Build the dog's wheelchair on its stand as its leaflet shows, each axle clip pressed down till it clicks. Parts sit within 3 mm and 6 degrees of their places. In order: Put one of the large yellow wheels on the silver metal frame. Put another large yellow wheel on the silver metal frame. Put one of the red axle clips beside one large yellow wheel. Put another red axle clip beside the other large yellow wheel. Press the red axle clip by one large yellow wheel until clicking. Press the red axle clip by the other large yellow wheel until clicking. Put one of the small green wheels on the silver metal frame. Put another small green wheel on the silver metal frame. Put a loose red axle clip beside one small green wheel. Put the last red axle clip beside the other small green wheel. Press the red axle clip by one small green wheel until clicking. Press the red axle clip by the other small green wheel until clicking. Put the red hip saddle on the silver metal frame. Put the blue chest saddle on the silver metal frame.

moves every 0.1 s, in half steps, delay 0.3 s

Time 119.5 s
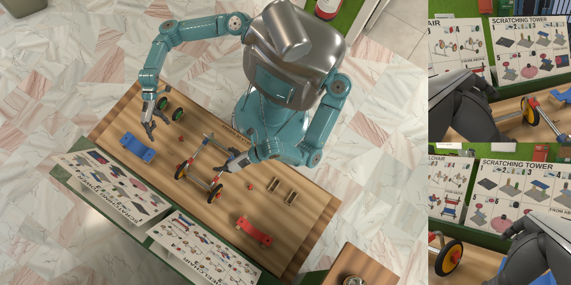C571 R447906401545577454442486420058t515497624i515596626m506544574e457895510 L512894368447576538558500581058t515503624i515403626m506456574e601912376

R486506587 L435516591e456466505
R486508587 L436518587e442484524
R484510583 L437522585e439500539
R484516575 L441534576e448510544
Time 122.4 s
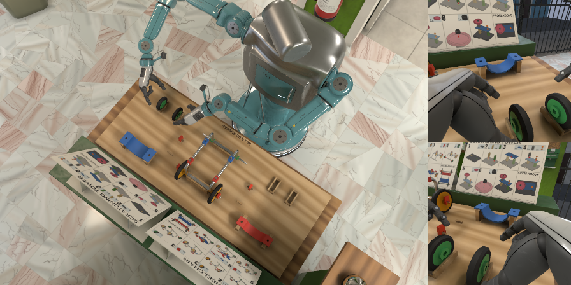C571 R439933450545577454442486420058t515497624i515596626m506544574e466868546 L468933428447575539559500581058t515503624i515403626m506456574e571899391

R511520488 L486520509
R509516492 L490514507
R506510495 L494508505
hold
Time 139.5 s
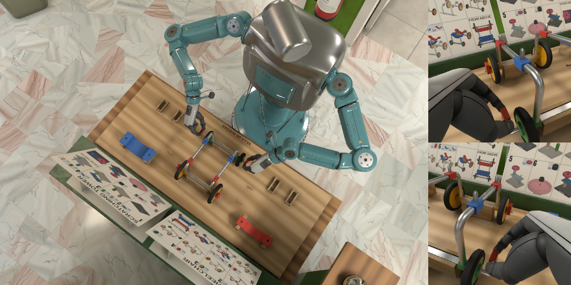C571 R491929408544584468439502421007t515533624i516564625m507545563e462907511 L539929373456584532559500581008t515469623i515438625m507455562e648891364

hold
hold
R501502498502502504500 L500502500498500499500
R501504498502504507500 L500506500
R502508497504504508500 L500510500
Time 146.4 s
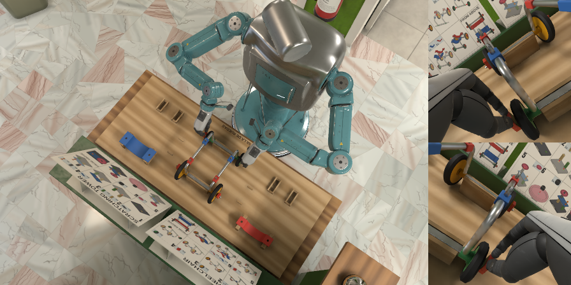C571 R494931407509599489437497422000t515536623i516556625m507545563e465909488 L537930375487599506554502584000t515464624i516444626m507456570e623889361

R500532503 L503532500m500500501
R499536502 L503534500t501497500i501504499
L503534500t501493498i502508497m500500499
Lt501491497i502511496m500500497
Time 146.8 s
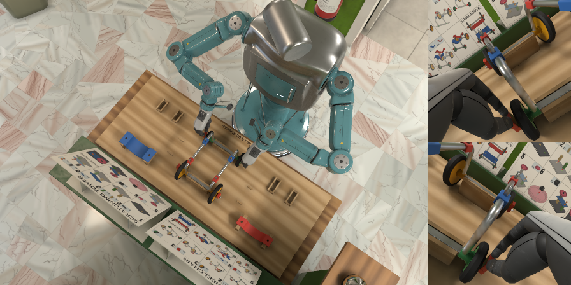C571 R494931407509599488437496422000t515536623i516556625m507545563e465909489 L537931375486599506554503584000t515464624i516444626m507456570e623889361

R500534503507500498500
L502534501t500490497m500500497
Lm500500497
R502530501 L502530501
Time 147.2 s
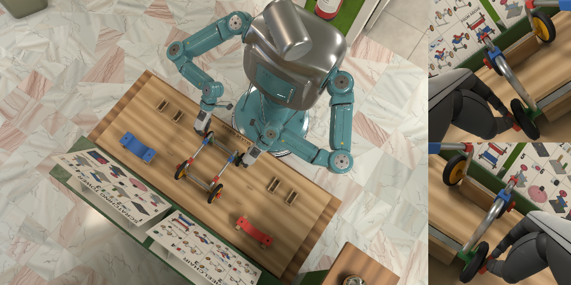C571 R494931407509599487437496422000t515536623i516556625m507545563e465909489 L537931375486599505554503584000t516464624i517444625m507456568e624890361

R502524501 L502524501m500500497
R502516501t501506498i501493497m500499501 L500514503t500492498i501509497m500500499
R503504500t500499500i500501499m500499504e496494495 L500504503t500500499i500500499m500500502
R504496501t500491501i499510500m499499508 L500496503t500509501i499490500m500501505
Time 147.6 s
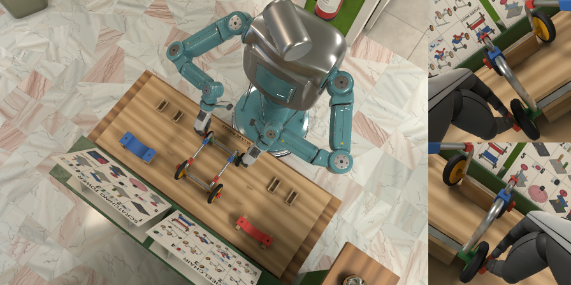C571 R494931407509599488437497422000t515536623i516556625m507545563e465909489 L537931375486599506554503584000t516464624i517444625m507456565e624890361

R502490501t500488502i499513501m499499509 L500490503t500512501i499487500m500501509
R499482502498500499500t500492501i499508501 L501482498t500506501i499494500
R494478505497498498500t500492500i500508500 L506478495502500504500t499506500i499494500e514482498
R488480509494498491500t500490500i500510500m500500502 L512480491507502510500t500509500i500491500
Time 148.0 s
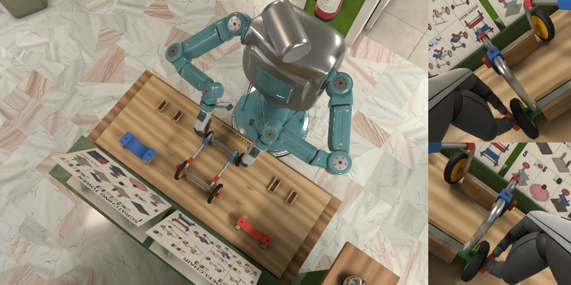C571 R494931407510599490437499422006t515532624i516561625m506544569e465908488 L537931375488599507554501584005t515467624i516439625m507457568e623889361

R483484513489496482500t500489500i500512500 L517484490514504518500t500513500i500487500
R481490516483496475500t500492500 L521490488518504523500
R480490517480494473500 L524492488520506527500t500506500
R483492517482494474500 L521494488518506526500
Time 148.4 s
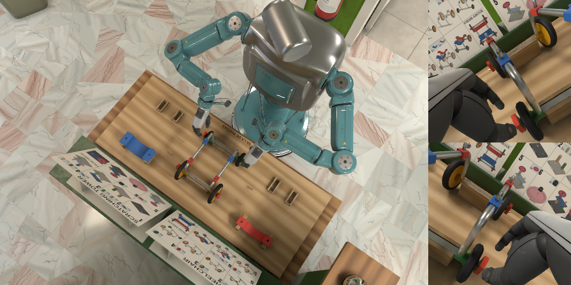C571 R493926408515598487438499422023t515520624i515574625m506544574e464906490 L539926374483598510555501583020t515477624i515428625m507457574e626887360

R488494513485496479500 L517496490515504521500
R491498506490498487500 L509498494510502513500
R496500502 L504500498
hold
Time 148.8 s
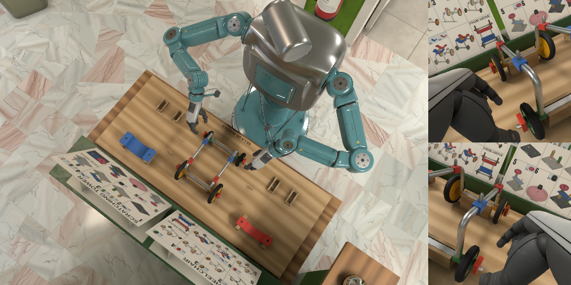C571 R490924411533591476441500419032t515515624i515579625m506544574e461905505 L543924372467591523558500581032t515485624i515421625m507457574e643888362

R500502500
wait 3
Lt500501500i500498500m499500501
Lt500507501i501492501m499499512
Lt500516501i503483501m498485535
Lt500522499i505481500m498463547
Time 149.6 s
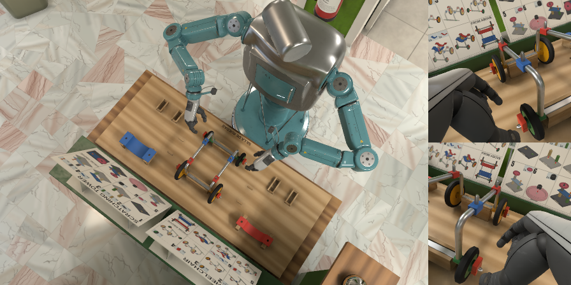C571 R489924412536589473442499419032t515515624i515579625m506544574e461905510 L544924372464589527559500581032t515485624i515421625m507457574e647888363

Lt500519498i505483498m499443537
Lt500512498i503490498m500457517
L500500500m500471502
Lm500487499
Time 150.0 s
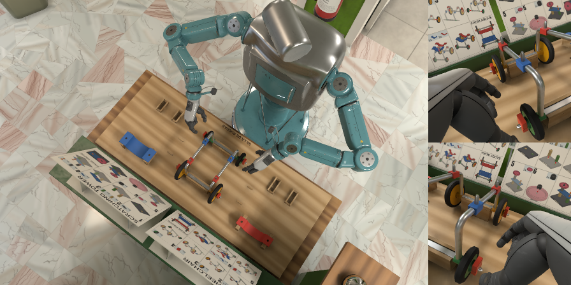C571 R489924412536589473442499419032t515515624i515579625m506544574e461905510 L544924372464589527559500581081t515507624i520399626m504423623e647888363

Lm500493499
hold
Rt500498500i500503500m500500502
Rt500491501i501511501m499502517
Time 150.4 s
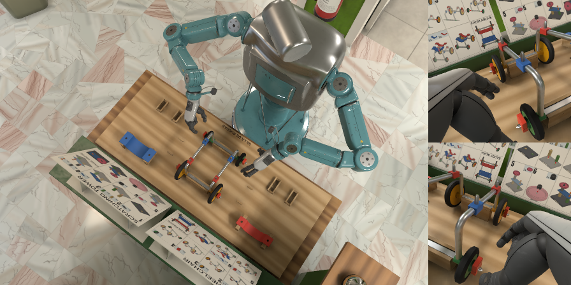C571 R489924411536589473442499419032t515515624i515579625m506544574e461905510 L544924372464589527559500581096t515512623i521394624m504394625e647888363

Rt500481501i504516501m498522540
Rt500477499i505521499m498544545
Rt500482498i504513499m499554532
Ri503509498
Rm500524501
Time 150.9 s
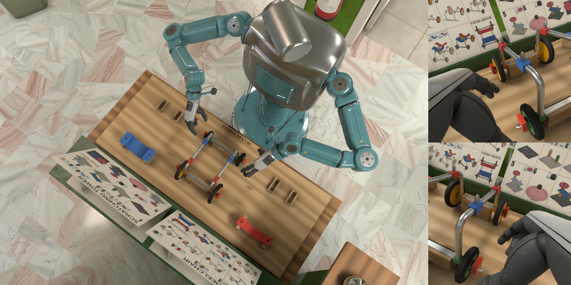C571 R489924411536589473442499419048t515505626i517590626m505546594e461905510 L544924372464589527559500581096t515512623i521394624m504394625e647888363

hold
Ri500501500
R497500500501500498500t500506502i500497501m500498500 L501500498t500492501i500502501m500503500
R487496500500500497500t500510501i500492501m500491500 L504496488502500504500t500487501i500508501m500509500
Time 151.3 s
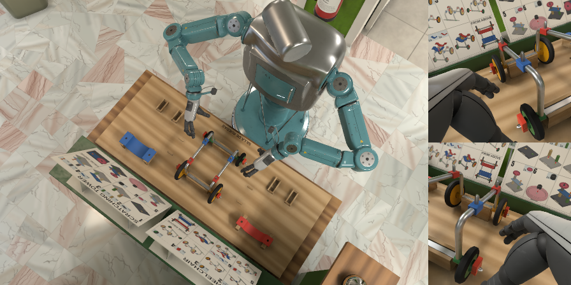C571 R489924411536589473442499419096t515488623i521605624m504600626e461905510 L544924372464589527559500581096t515512623i521394624m504394625e647888363

R473492500496500495500t500509501i500488501m500488500 L507492473504500505500t500484501i500512501m500512500
R450486498493500490500m500490500 L514486451507500510500t500487500i500509500m500512500
R426480495491502486500t500504500m500495500 L519478427509500514500t500487500i500506498m500512500
R406478490491502486500t500504500i500501499m500497500 L522478407509498514500t500493500i500507499m500512500
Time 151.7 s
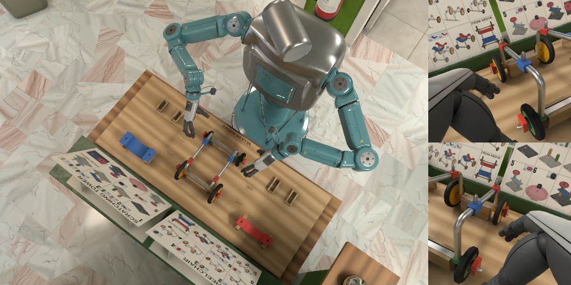C571 R487923411538589473442500419089t515495625i521598627m504600625e461904512 L544923371462588527559500581087t515502624i521401626m504400625e650888364

R393480486491500488500i500502500m500499500 L520480393509498512500t500495500i500511500m500506500
R387486478493500492500t500507501i500498500m500497500 L514486386507500508500i500505500m500505500
R389494472t500502500i500500499m500499500 L510492386502500504500i500505500m500503500e486490492
R390498471t500505500i500497500m500498500 L507496386t500497500i500501500m500501500
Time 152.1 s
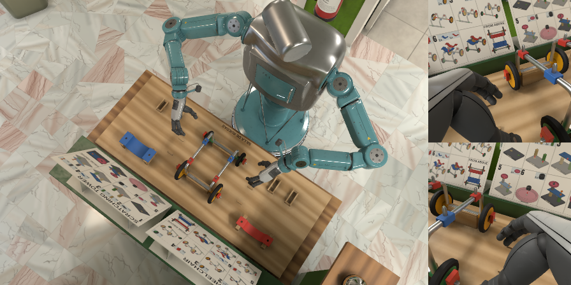C571 R474920410545584468441501419078t515500624i521592626m504593625e460900516 L547919358456584532559500581063t515489624i521410625m504413625e656885366

R390498471t500497500i500501500m500501500 L506498385t500493500i500504500m500502500
R391502469t500497500 L504502386t500499500i500501500m500501500
R395508467i500501500 L504506391t500502500
R405520470 L500518403
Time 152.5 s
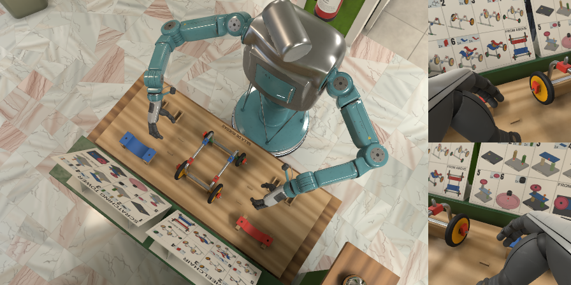C571 R451918405548581466442501419072t515505625i521592625m504591625e459899509 L549917334453581535559500581055t515487624i521418625m504418625e654883365

R421530472 L497530416
R439542475 L496540435
R455546477 L494544451
R470538483 L495536466499498502500
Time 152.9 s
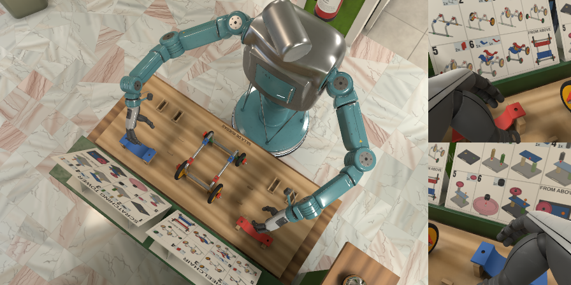C571 R429919398548581466442501419075t515502625i521592626m504592625e459897493 L550919311453581535559499581053t515486624i521419625m504419625e642885361

R483524490 L495524479
R492510497 L499512492
R497504500 L500504497
hold
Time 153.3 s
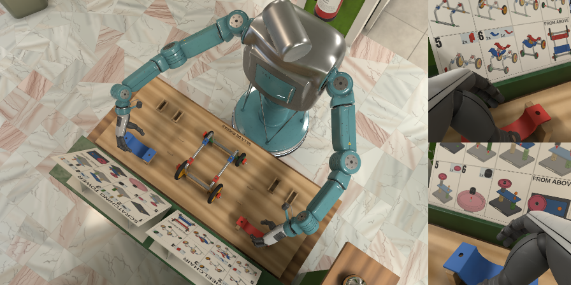C571 R419927394548581466442501419075t515502625i521592626m504592625e461893479 L549927300453581535559500581053t515487624i521419625m504419625e629888360

hold
hold
R502506497 L499504502
R506512495 L495510504
R512520491 L488522509
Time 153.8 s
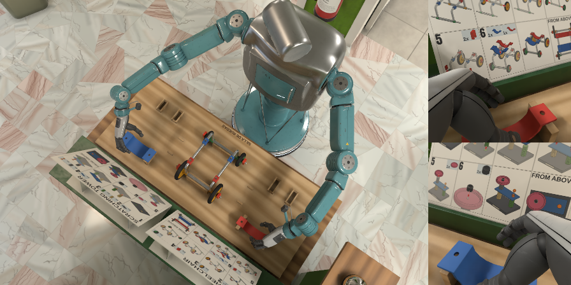C571 R418928393548581466441500419075t515502625i521592626m504592625e462892478 L548928299452581534558500581053t515487624i521419625m504419625e627889361

R516526489 L483528513
R520532487 L482534514
R521534485498500499500 L482536514
R520534487 L480534513
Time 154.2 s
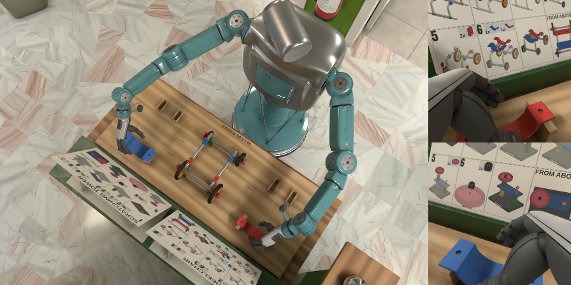C571 R420932392548581466441500419075t515502625i521592626m504592625e462894478 L547931300452581534558500581053t515487624i521419625m504419625e627890361

R517530487 L482532514
R516526489 L484526511
R513522490 L488522509e493502500
R508516493 L491516506e496500499
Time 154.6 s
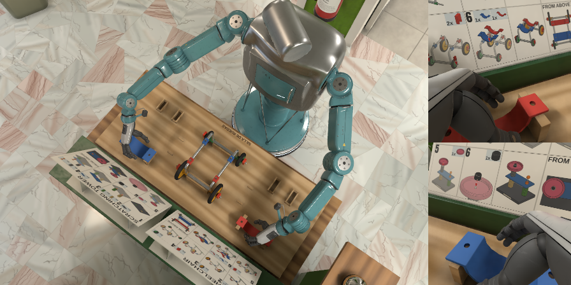C571 R424939389548581465441500419075t515502625i521592626m504592625e464898477 L543938303452581534558500581053t515487624i521419625m504419625e625894362

R505508496 L495508504
R504504498
hold
L500500500
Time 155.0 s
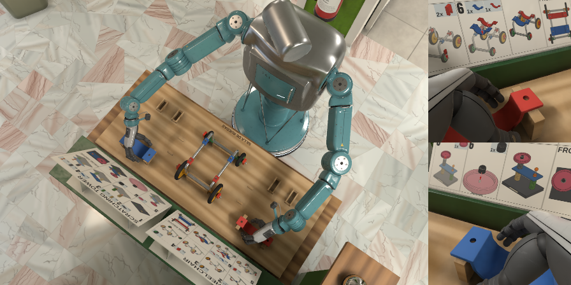C571 R426943387548581465441500419075t515502625i521592626m504592625e465901476 L540943305452581534558500581053t515487624i521419625m504419625e624895362

Rt500504500i500496500m500494500 Lt500494500i500506500m500505500
Rt500510500i500490500m500489500 Lt500489500i500511500m500511500
Rt500510500i500489500m500488500 Lt500488500i500512500m500512500
R500500500t500510500i500489500m500488500 Lt500490500i500512500m500512500
Rt500497500i500489500m500499500 Lt500501500i500501500m500506500
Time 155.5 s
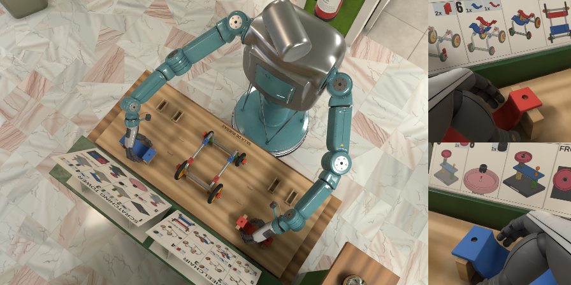C571 R427943387548581465441500419070t515504625i521590626m504589625e465901476 L540943305452581534558500581048t515484624i521422626m504421625e624895362

Rt500504499i500499499m500499499 Lt501491498i500505498m500501499
Rt501517499i499495499m500497499 Lt502479494i500510496m500503497
Rt502529496i499490498m500493498 Lt502472492i500515496m500505497
Rt502527496i499486498m500491498 Lt502475493m500507498
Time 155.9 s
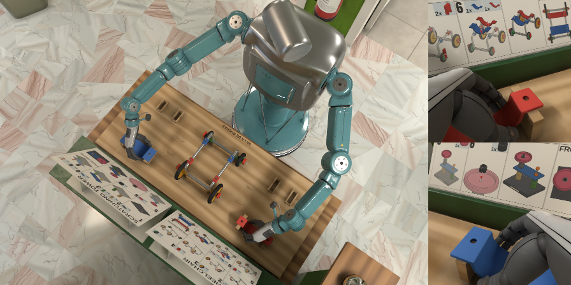C571 R427943387548581465441500419058t515507625i521579626m504580626e465901476 L540943305452581534558500581035t515481625i521430626m504431626e624895362

Rt502527495i500482497m500488497 L500500500t502475492i499518495m500510497
Lt502475493
Rt501527495m501488498
hold
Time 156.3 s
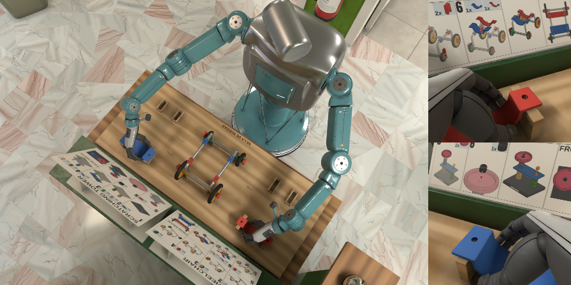C571 R427943387548581465441500419054t515512624i521581625m504581625e465901476 L540943305452581534558500581033t515477624i521430625m504429625e624895362

hold
R500496500 L500492500
R500490500 L500482500
R500480500 L500464500
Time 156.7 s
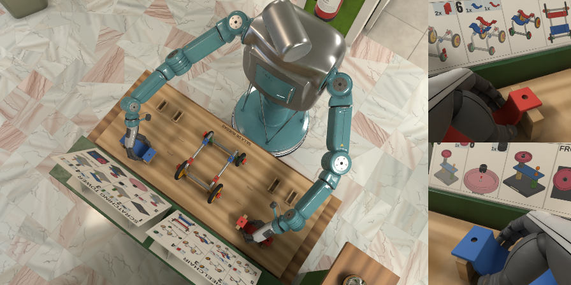C571 R427943387548581465441500419054t515511624i521580625m504581625e465901476 L540943305452581534558500581032t515477624i521430625m504430625e624895362

R500472500 L499448502
R500462503 L492432511498502499500
R504456505 L485424521500502497500
R511452508e484488528 L475418534
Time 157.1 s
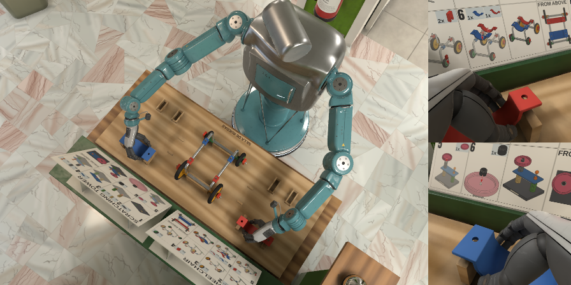C571 R427940387548581465441500419054t515511624i521580625m504581625e465901477 L540938305452581534558500581032t515477624i521430625m504430625e625894362

R519450511502498501500 L468416546500500497500
R527450520 L462412554
R537452527502500501500 L457414558498500499500
R545454533 L452422562498500499500e488460493
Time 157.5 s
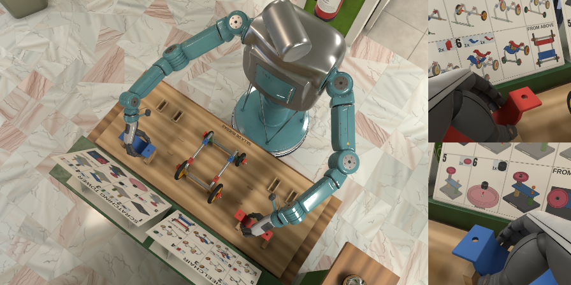C571 R428931388548581466441500419054t515511624i521580625m504581625e463899481 L536922310453582534559500581032t515477624i521430625m504430625e628887360

R551456535500500503500 L449432566e479462495
R553456536 L443450570501502498500e474468498
R555454536 L435468574
R555456536502498501500 L430484578
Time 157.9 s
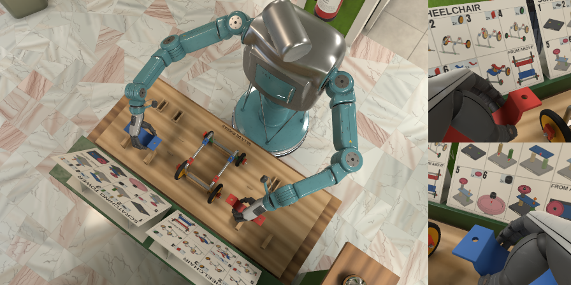C571 R436921394547582466441500419054t515511624i521580625m504581625e460899492 L527905323454583533558500581032t515477624i521430625m504430625e628879359

R557456534 L425494581500500500500
R559458528 L425498581
R560460527 L423498580
R561462522 L427502575e433490513
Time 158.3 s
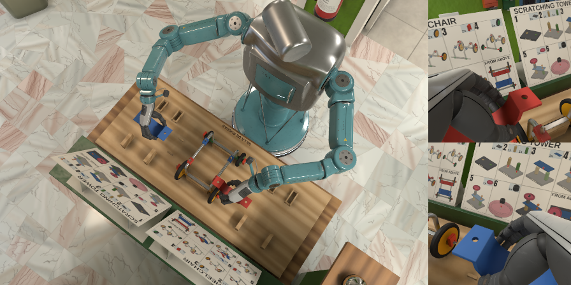C571 R448912402545583467441499419054t515511624i521580625m504581625e458897503 L513899339455583534559499581032t515477624i521430625m504430625e621874359

R559466518 L432506569
R549470514 L440508555
R540476510 L451510543
R527484507 L464512528
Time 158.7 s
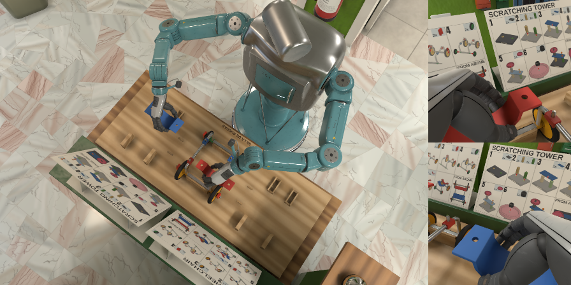C571 R460904407545583467441499419054t515511624i521580625m504581625e457895509 L497899355455583534559499581032t515477624i521430625m504430625e608873361

R516490505 L478508516
R509494502 L491504506
R503498500
L500500500498500499500
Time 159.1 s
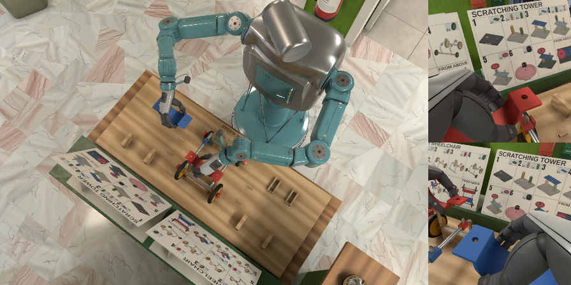C571 R468899409545583467442499419054t515511624i521580625m504581625e457893511 L488901363455583534559499581032t515477624i521430625m504430625e598873364

hold
hold
L500508500
R500500500502500501500 L500518500500498503500
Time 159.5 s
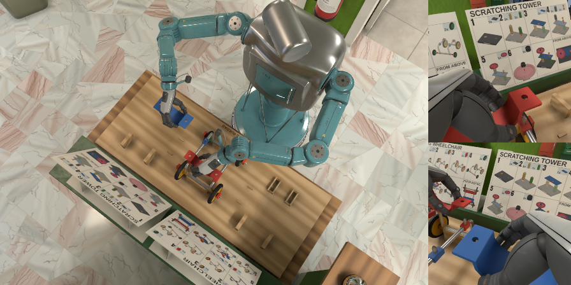C571 R468899409545583467442500419054t515511624i521580625m504581625e457893511 L487901364455583533559500581032t515477624i521430625m504430625e596873365

L499530502
L500538500
L497536500
L500530500e502510501
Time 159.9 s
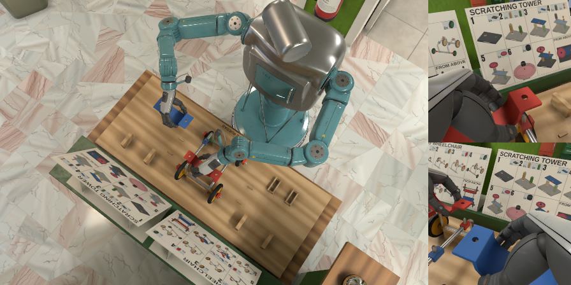C571 R468899409545583468442500419054t515511624i521580625m504581625e457893510 L487904364454583533558500581032t515477624i521430625m504430625e596874365

L500522500e502504501
L500516500
L500514500
L500514500
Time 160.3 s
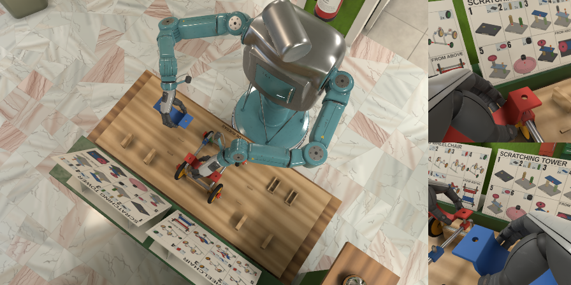C571 R468899409545583468442500419054t515511624i521580625m504581625e457893510 L487911364454583533558500581032t515477624i521430625m504430625e597878365

L500514500
L500514500
L500516500
L502518501
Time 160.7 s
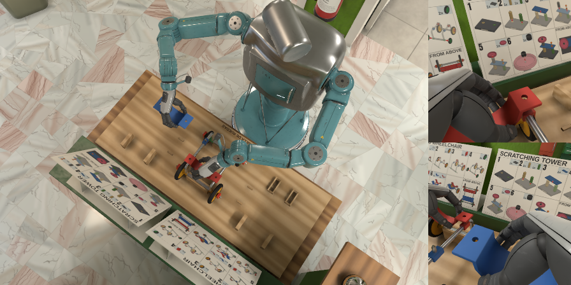C571 R468899409545583468442500419054t515511624i521580625m504581625e457893510 L487914364454583533558500581032t515477624i521430625m504430625e597879365

L502514501
L500510500
Rt503527495i499483498m500488497
L500502500
